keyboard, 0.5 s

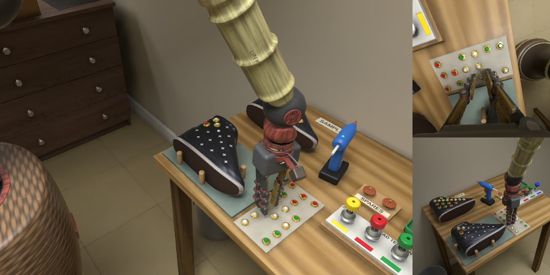R 151 655 567, 0 100 0, -91 0 -42, 25. Camera 694, 0 63 78, 100 0 0

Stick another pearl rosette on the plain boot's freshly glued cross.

> a1 f3 w1
